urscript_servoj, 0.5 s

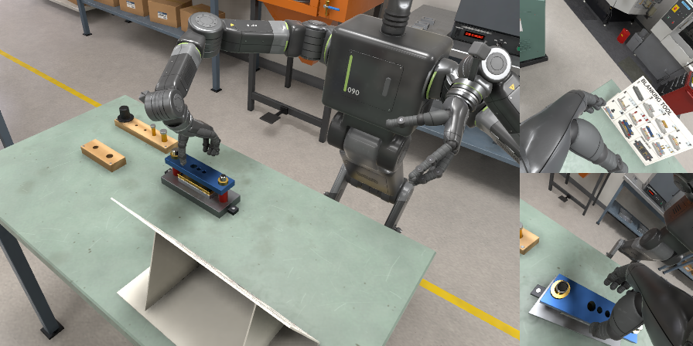R joints 100 40 -110 71 120 -108 -145, 450 -302 128, 5 -2 -100, -100 8 -5, 68, tips 15 6 125, 21 89 126, 4 89 126, -12 89 122, -28 86 110. L joints 68 59 -25 138 68 -103 145, 405 216 370, 57 -68 -47, -55 -73 40, 96, tips 15 12 123, 21 -106 124, 4 -106 125, -13 -107 122, -28 -104 102. Torso joints 347. Base. Camera 1087 369 816, -63 -45 -63, -61 79 5
servoj([1.7407, 0.6976, -1.9212, 1.2454, 2.0861, -1.8800, -2.5336]) # right
rq_move(74) # right
set_thumb([0.015, 0.006, 0.125]) # right
set_index([0.021, 0.089, 0.126]) # right
set_middle([0.004, 0.089, 0.126]) # right
set_ring([-0.012, 0.089, 0.122]) # right
set_little([-0.028, 0.086, 0.110]) # right
servoj([1.1954, 1.0371, -0.4376, 2.4172, 1.1953, -1.7897, 2.5223]) # left
rq_move(0) # left
set_thumb([0.015, 0.012, 0.123]) # left
set_index([0.021, -0.106, 0.124]) # left
set_middle([0.004, -0.106, 0.125]) # left
set_ring([-0.013, -0.107, 0.122]) # left
set_little([-0.028, -0.104, 0.102]) # left
set_torso([0.347])
set_base([0.000, 0.000, 0.0000])

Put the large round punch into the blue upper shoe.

servoj([1.8026, 0.9236, -1.9400, 1.4412, 2.0601, -1.6808, -2.2689]) # right
rq_move(75) # right
set_thumb([0.015, 0.005, 0.125]) # right
set_index([0.021, 0.088, 0.126]) # right
set_middle([0.004, 0.088, 0.126]) # right
set_little([-0.028, 0.090, 0.109]) # right
servoj([1.1972, 1.0357, -0.4387, 2.4155, 1.1950, -1.7910, 2.5217]) # left
set_base([0.000, 0.000, -0.0005])
